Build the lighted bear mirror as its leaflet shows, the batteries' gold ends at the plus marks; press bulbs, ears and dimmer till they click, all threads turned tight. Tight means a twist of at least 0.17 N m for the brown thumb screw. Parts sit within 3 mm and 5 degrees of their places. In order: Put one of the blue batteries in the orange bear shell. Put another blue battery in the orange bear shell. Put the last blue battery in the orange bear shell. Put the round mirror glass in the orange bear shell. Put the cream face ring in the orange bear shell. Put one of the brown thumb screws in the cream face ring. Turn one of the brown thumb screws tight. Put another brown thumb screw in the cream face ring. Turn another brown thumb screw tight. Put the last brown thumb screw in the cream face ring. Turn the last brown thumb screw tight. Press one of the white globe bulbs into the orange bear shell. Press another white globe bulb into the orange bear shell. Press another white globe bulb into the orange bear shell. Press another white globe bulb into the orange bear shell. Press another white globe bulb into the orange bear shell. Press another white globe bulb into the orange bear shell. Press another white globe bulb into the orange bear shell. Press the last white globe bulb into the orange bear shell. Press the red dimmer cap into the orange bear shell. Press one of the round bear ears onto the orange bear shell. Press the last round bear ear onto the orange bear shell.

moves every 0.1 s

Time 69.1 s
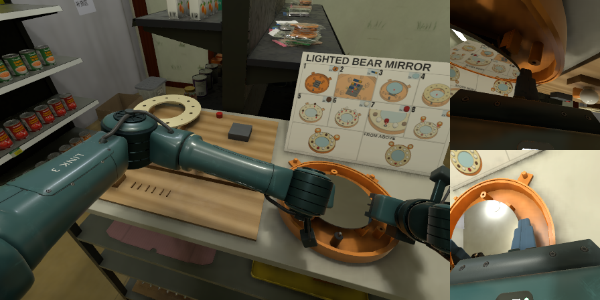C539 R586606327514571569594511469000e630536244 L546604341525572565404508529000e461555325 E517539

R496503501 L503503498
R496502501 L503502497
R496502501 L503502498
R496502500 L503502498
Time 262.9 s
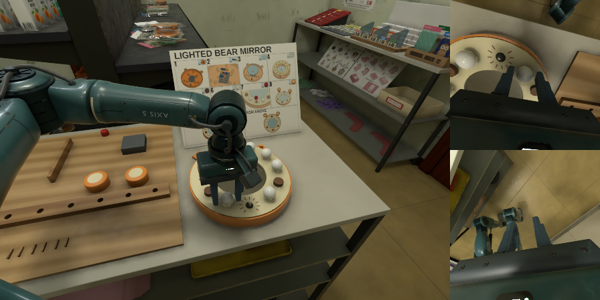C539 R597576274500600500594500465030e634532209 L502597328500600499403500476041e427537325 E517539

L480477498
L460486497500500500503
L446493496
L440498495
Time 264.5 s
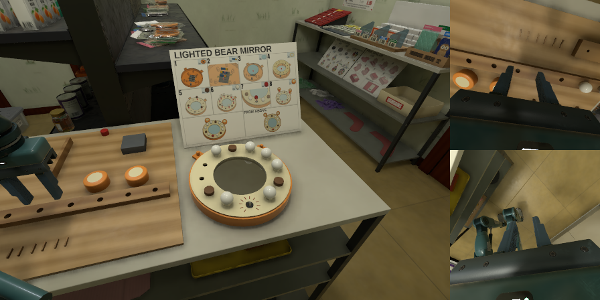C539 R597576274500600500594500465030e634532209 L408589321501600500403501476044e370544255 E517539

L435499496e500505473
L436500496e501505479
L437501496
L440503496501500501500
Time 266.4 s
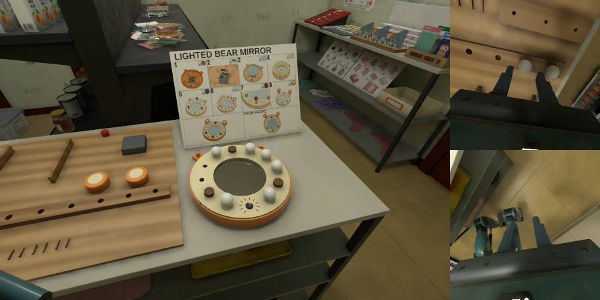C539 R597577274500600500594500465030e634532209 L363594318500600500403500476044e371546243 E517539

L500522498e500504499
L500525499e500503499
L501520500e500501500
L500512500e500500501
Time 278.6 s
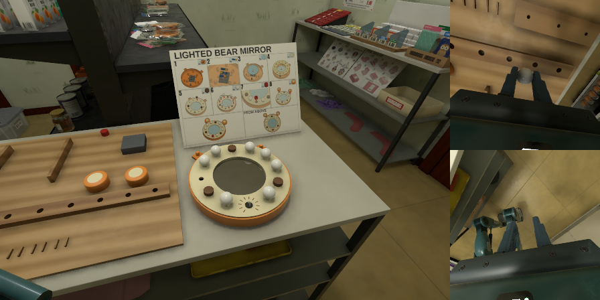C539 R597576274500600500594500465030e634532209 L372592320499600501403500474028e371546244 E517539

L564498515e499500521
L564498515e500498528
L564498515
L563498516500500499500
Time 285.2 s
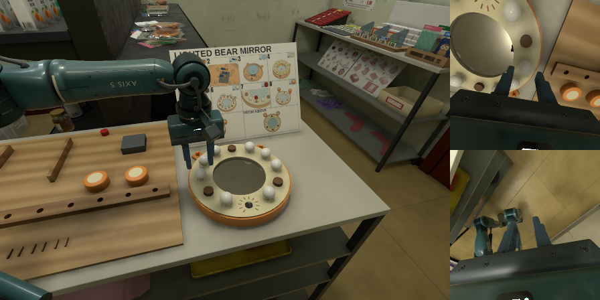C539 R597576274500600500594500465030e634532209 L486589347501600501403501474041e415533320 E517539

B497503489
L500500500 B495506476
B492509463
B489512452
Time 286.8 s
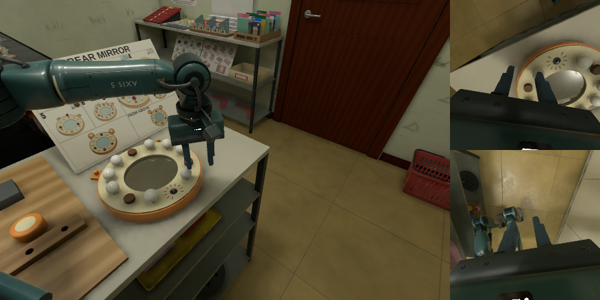C539 R597576274500600500594500465030e634532209 L486589347501600501403501474041e415533320 E517539

B496504483
hold
hold
hold
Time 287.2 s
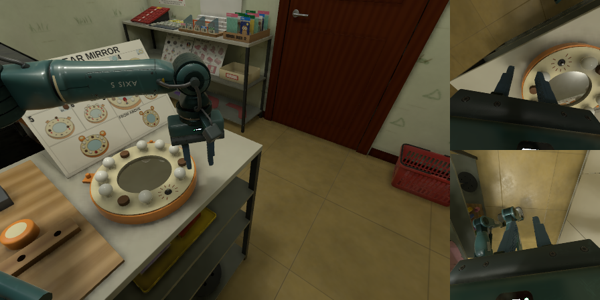C539 R597576274500600500594500465030e634532209 L486589347501600501403501474041e415533320 E517539

hold
L500500500
hold
hold
L483500497500505500500
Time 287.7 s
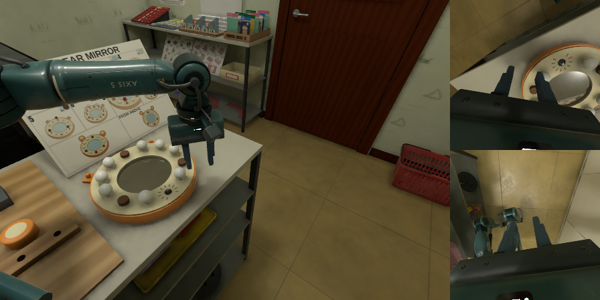C539 R597576274500600500594500465030e634532209 L485589347501600501403501475041e415533320 E517539

L464500495500510500500
L449500493500514500500
L442500492500518500500
L438501491500521500500
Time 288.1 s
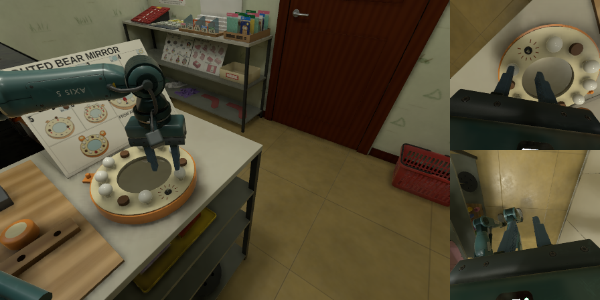C539 R597576274500600500594500465030e634532209 L462589344501600501400501498041e399535310 E517539

L437501491500521500500
L438501492499522500500
L438500492499523501500
L438501492500524501500
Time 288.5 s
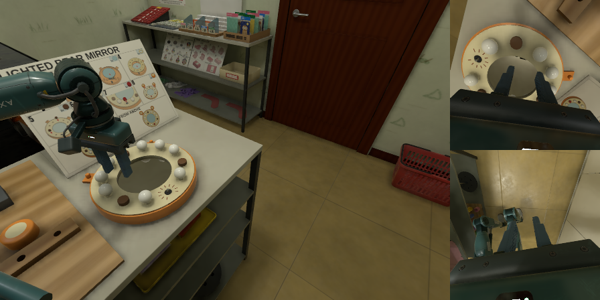C539 R597576274500600500594500465030e634532209 L435590340501600500405501531041e382538291 E517539

L437501491500524500500
L438501492500525500500
L438501492500525501500
L438501492500525501500
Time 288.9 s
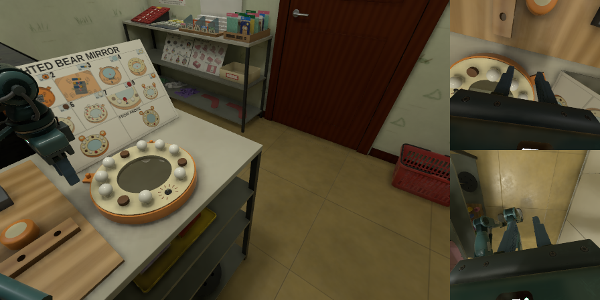C539 R597576274500600500594500465030e634532209 L408590337501600500422500563041e373541272 E517539

L437500492500525501500e493508467
L437500492500525500500e495508471
L438501493500525500500e497507478
L438501492500525501500e498504482
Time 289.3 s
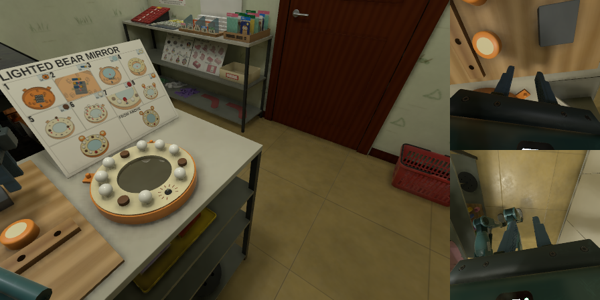C539 R597576274500600500594500465030e634532209 L381590333501600500450500587041e371544260 E517539

L437501492500524501500e499504487
L437500492500524501500
L436501492500523501500
L436501492500522501500
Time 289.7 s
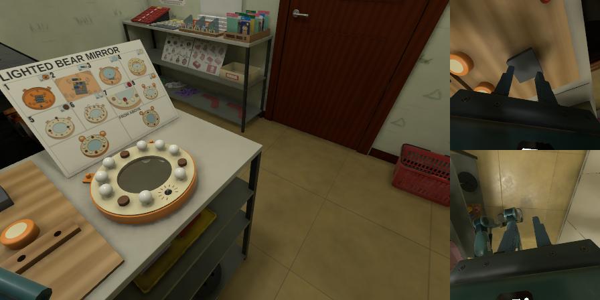C539 R597576274500600500594500465030e634532209 L354591329501600500482500598041e371545256 E517539

L437502493501521501500
L438506493501520501500
L442510494500518501500
L458516496500513502500
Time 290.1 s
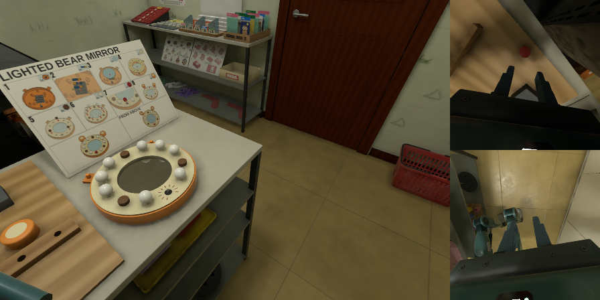C539 R597576274500600500594500465030e634532209 L329594325502600500509500600041e371543262 E517539

L476520498500507502500
L490514500
L497505501
hold
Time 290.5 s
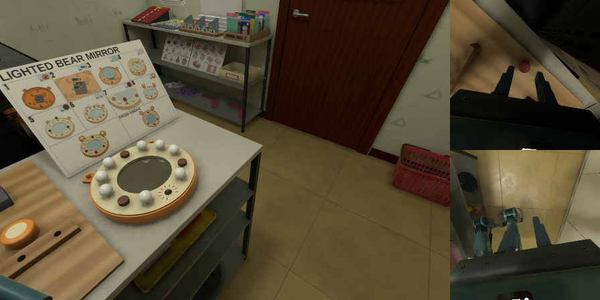C539 R597576274500600500594500465030e634532209 L325599325500600500513500599041e372542266 E517539

hold
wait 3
L501501501
hold
hold
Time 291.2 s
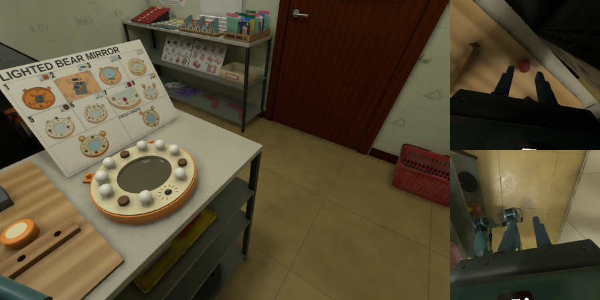C539 R597576274500600500594500465030e634532209 L325599325500600500513500599041e372542266 E517539

hold
L500510499
L500520498e501505500
L500522498
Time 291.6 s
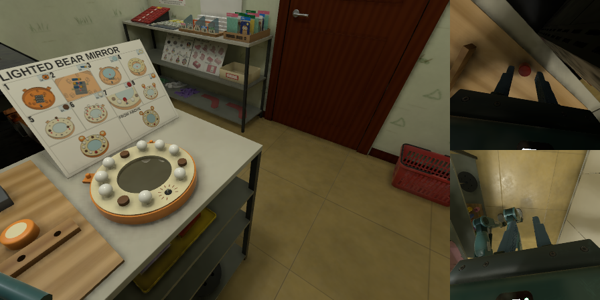C539 R597576274500600500594500465030e634532209 L325605325500600500513500599041e372543266 E517539

L500518500
L500510499
L500503500
hold
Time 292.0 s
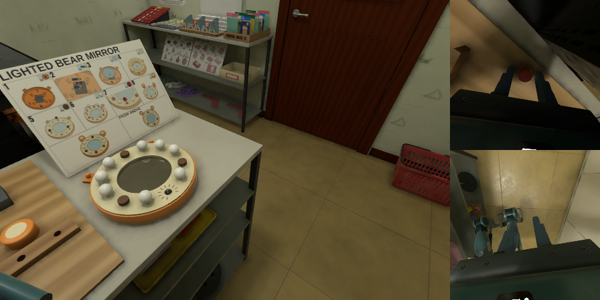C539 R597576274500600500594500465030e634532209 L325608325500600500513500599041e372543267 E517539

L500500500500500499460
hold
hold
hold
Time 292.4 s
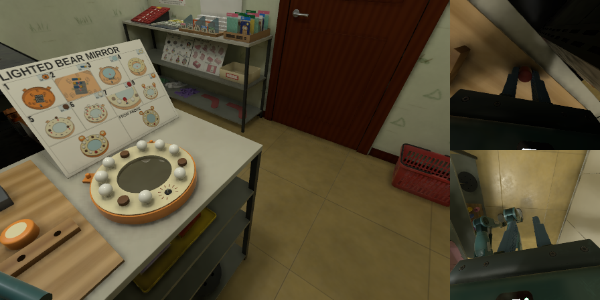C539 R597576274500600500594500465030e634532209 L325608325501600500513500599024e372543267 E517539

hold
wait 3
L500492500
L503482500
L514471501500500499500
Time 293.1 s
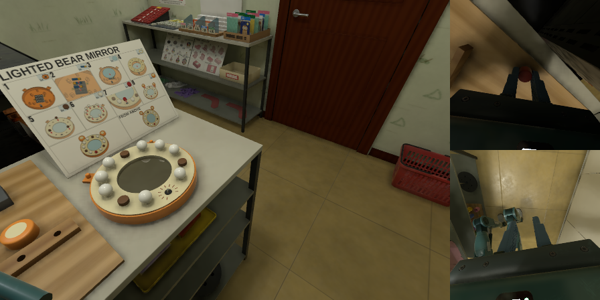C539 R597576274500600500594500465030e634532209 L325605325501600500513499599024e372543266 E517539

L528464503500502499500
L544468504500508500500
L558476505500515500500e498506477
L566484505500521499500
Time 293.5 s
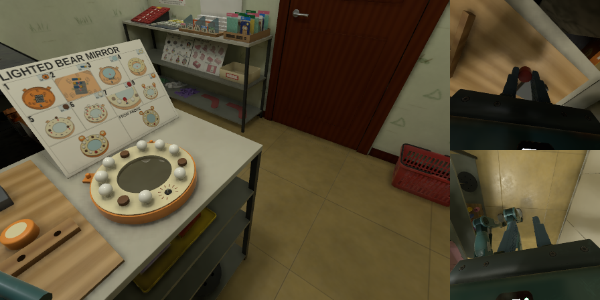C539 R597576274500600500594500465030e634532209 L343591326500600501524499597024e371544256 E517539

L568490505499525498500
L569495505499527498500
L570497506500529499500e500500502
L569498505500530499500e501501509
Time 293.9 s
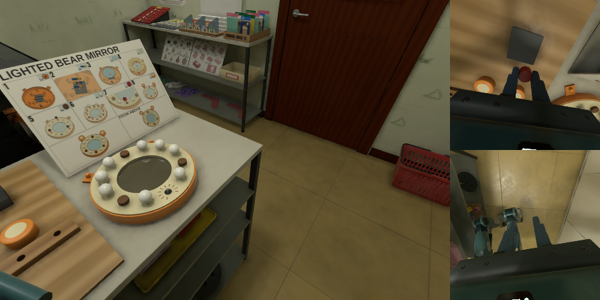C539 R597576274500600500594500465030e634532209 L371587329500600501559499580024e370544254 E517539

L569497505499530499500e501500515
L570497506499531499500
L570499505499532499500
L569498505499531498500
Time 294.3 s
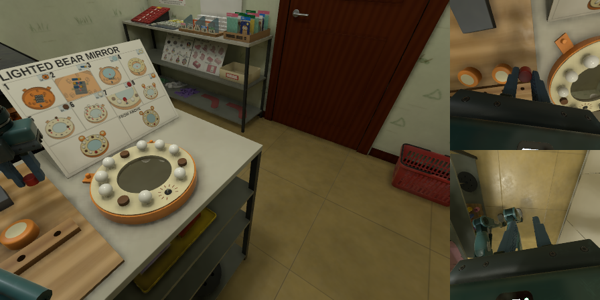C539 R597576274500600500594500465030e634532209 L400586331500600500588500547024e371543263 E517539

L569498505500531499500
L569498505500531499500
L568498505500530499500
L567497505500528499500
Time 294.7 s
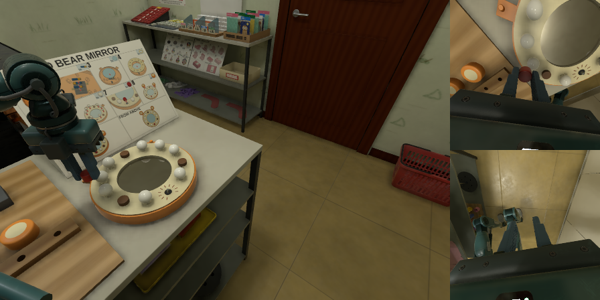C539 R597576274500600500594500465030e634532209 L430585334500600500600500503024e377540281 E517539

L567497505500527499500e530489551
L566498505500526500500e535488551
L562500505500523500500e537490546
L550508504500517499500e532496535
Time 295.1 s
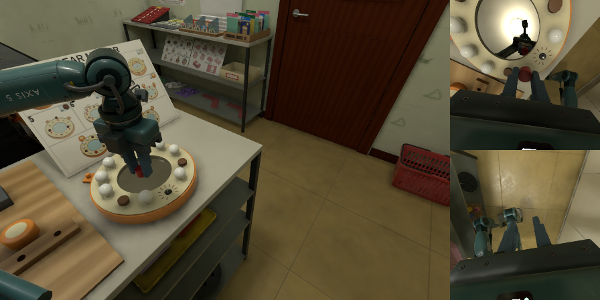C539 R597576274500600500594500465030e634532209 L458585336500600500594500465024e391535303 E517539

L532513503500510499500e522499521
L515510501e511502510
L504503501e502501502
L500500500500500500500
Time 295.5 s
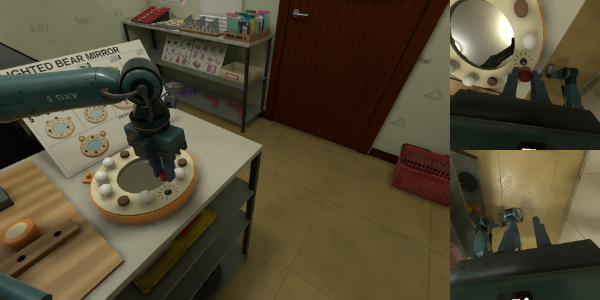C539 R597576274500600500594500465030e634532209 L467588337501600500590499456024e397535309 E517539

hold
L499501500
L498511501
L498522501
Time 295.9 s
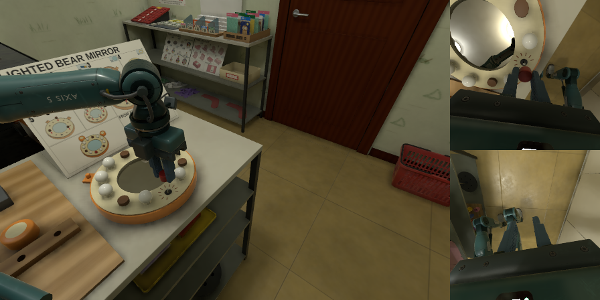C539 R597576274500600500594500465030e634532209 L467589337500600500590499456024e397536309 E517539

L498522501
L499515501
L500509500
L500506500
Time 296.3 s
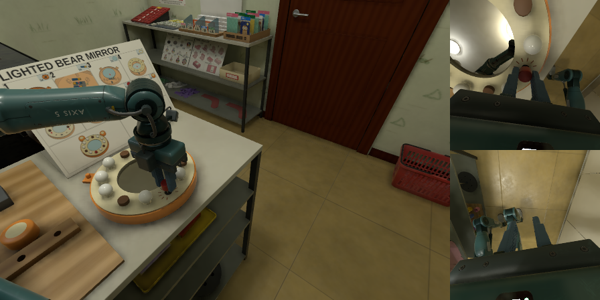C539 R597576274500600500594500465030e634532209 L466597337500600499590499456024e397538309 E517539

L500506500
L500506500
L500505500
L500504500
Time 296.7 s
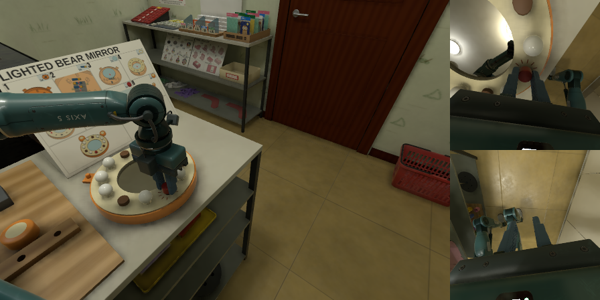C539 R597576274500600500594500465030e634532209 L466600337500600499590499456024e397539309 E517539

hold
hold
hold
L500503500
L500507500
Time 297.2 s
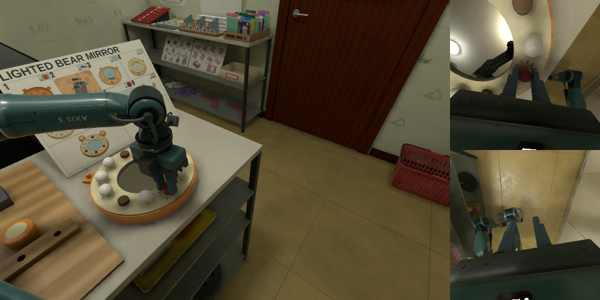C539 R597576274500600500594500465030e634532209 L466601337500600499590499456024e397540309 E517539

L500509500
L500509500
L499510500
L499509500
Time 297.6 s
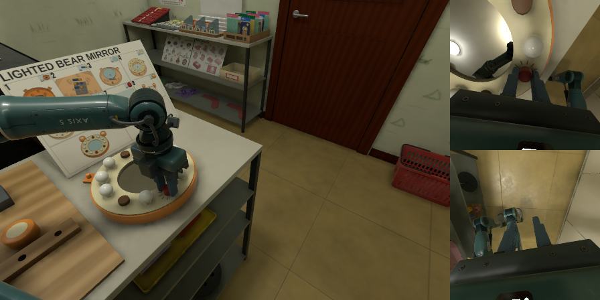C539 R597576274500600500594500465030e634532210 L466601338500600500590500456024e397540309 E517539

L499503500
L499498500
L500497500
hold
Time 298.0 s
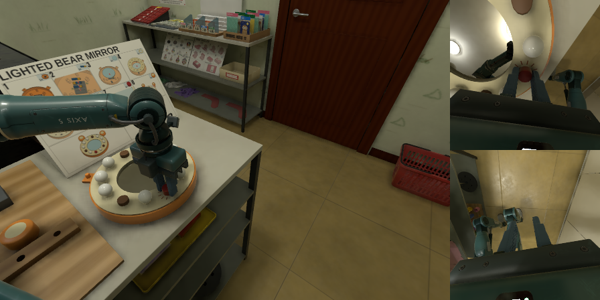C539 R597576274500600500594500465030e634532209 L466601337500600500590500456024e397540309 E517539

hold
L500497500
hold
L500500500
L500502500500500500512
hold
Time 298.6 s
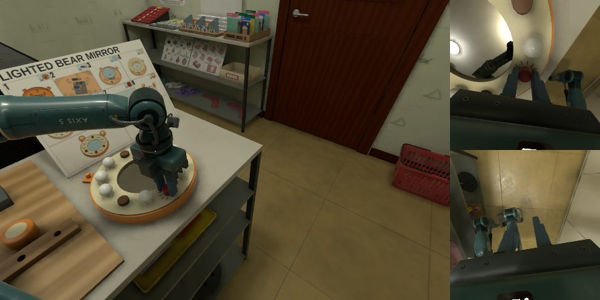C539 R597576274500600500594500465030e634532209 L466601337500600500590500456028e397540309 E517539

hold
hold
hold
L500493500
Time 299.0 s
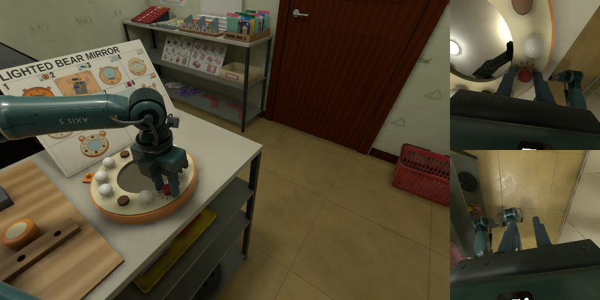C539 R597576274500600500594500465030e634532209 L466601337500600499590499456036e397540309 E517539

L498484499
L487477496500498500500
L474476491500495500536
L458484485500489500500
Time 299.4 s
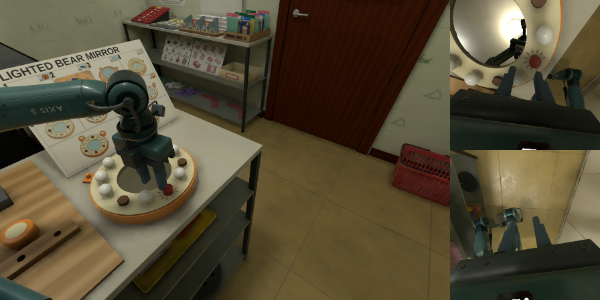C539 R597576274500600500594500465030e634532209 L458592334501600500592499461040e392538304 E517539

L446493481500483500500
L441499479500480500500
L441500479500478500500
L441500480499478501500
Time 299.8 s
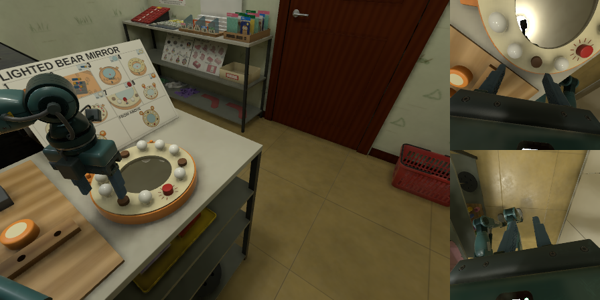C539 R597576274500600500594500465030e634532209 L433591325501600500600499491072e376540280 E517539

L440500479499477501500e482510437
L440501479500478501500e487511438
L442501480500479500500e493510442
L441502480500480500500e499508447
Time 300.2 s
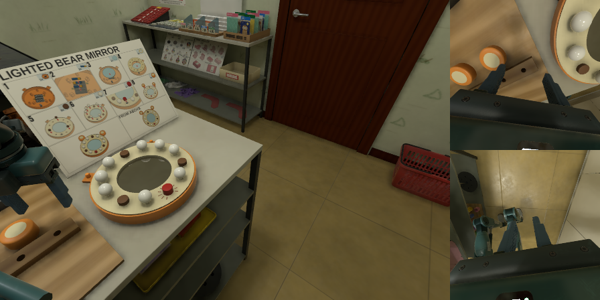C539 R597576274500600500594500465030e634532209 L407591316501600500597499523072e370544254 E517539

L445506481500482501500e502508454
L463516487500488501500
L481524494500494501500
L493517498500498501500
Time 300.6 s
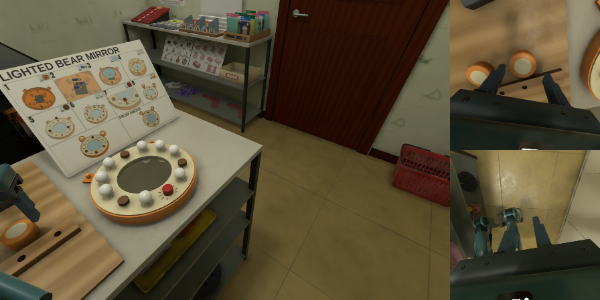C539 R597576274500600500594500465030e634532209 L394597311500600500593499538072e371546240 E517539

hold
L501500500500500500500
hold
L500501501500498500500
L499507502500488500500
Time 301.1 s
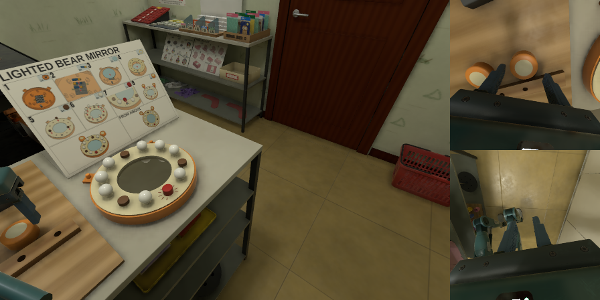C539 R597576274500600500594500465030e634532209 L393599311500600500592500539072e371546239 E517539

L498514502500478500500
L498518501500481500500e500501501
L499517500500490500460e500503500
L500510500500496499460
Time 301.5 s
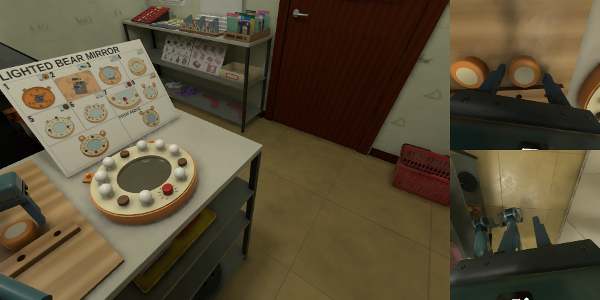C539 R597576274500600500594500465030e634532209 L393605312500600500580500560069e371546240 E517539

L500503500500499500460
L500500500500500500460
L500500500500500500490
L500500500500500500490
L500500500500500500490
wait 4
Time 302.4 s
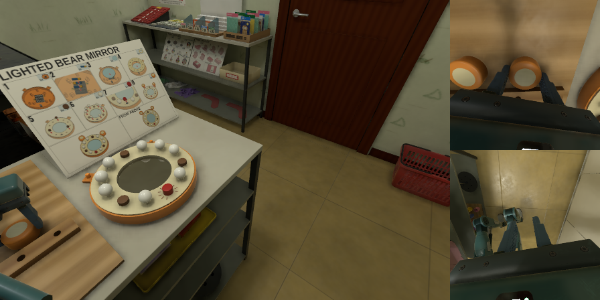C539 R597576274500600500594500465030e634532209 L393606312501600500579499561056e371546240 E517539

L500492501
L501484504
L504479518500501500500
L507479535500502500500
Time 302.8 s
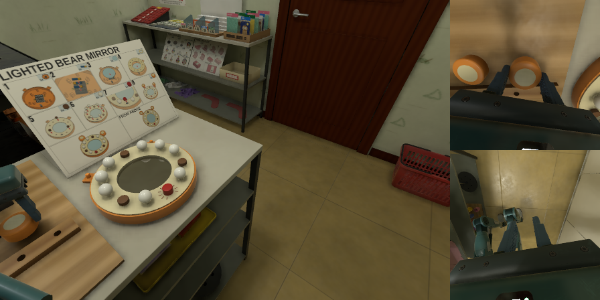C539 R597576274500600500594500465030e634532209 L393602313501600500579499561056e371545243 E517539

L511485551500503500500
L513491560500504500500
L516495564500506500500
L518497564501506501500
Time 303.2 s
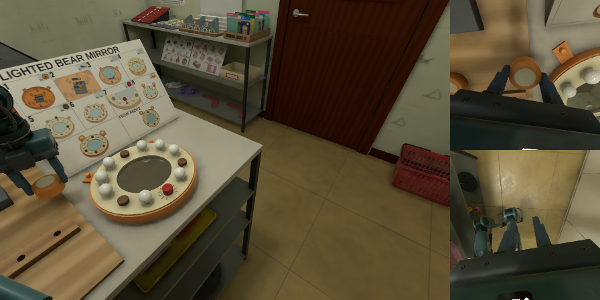C539 R597576274500600500594500465030e634532209 L399595339501600499583499556056e372542269 E517539

L521498563501506501500
Re500501500 L523498562501506500500e528491559
L527497561501506500500
L530496559501506501500
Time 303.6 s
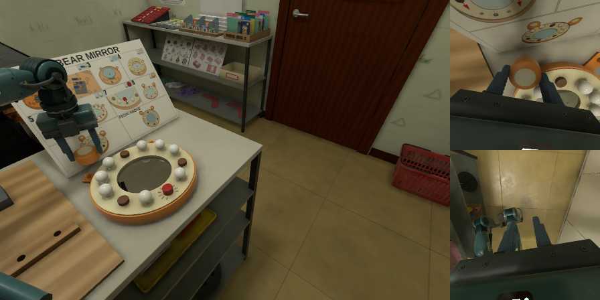C539 R597576274500600500594500465030e634532209 L409594366502600499588499548056e384538295 E517539

L535498555501507501500
L540498551501507501500
L545498544501506501500
L548500536501505500500
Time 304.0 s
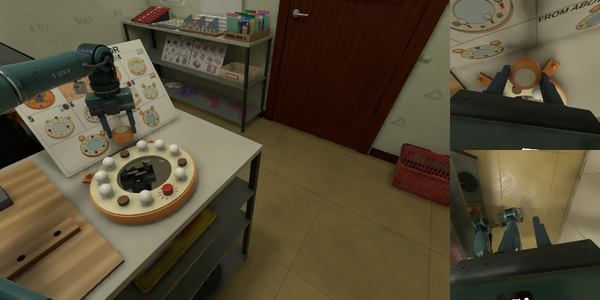C539 R597576274500600500594500465030e634532209 L427593387501600499592500540056e406537315 E517539

L541506525
L528513513501502501500
L513510505
L504504501
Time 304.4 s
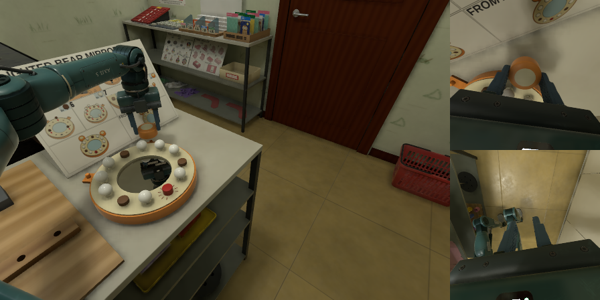C539 R597576274500600500594500465030e634532209 L440597394500600499593500536056e419539322 E517539

hold
L499500500
L499501500
L500503499
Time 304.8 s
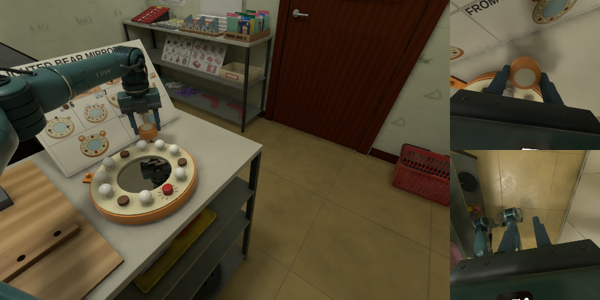C539 R597576274500600500594500465030e634532209 L440597394501600500593500536056e419539322 E517539

L501506498
L501508498
L501507499
L500506500
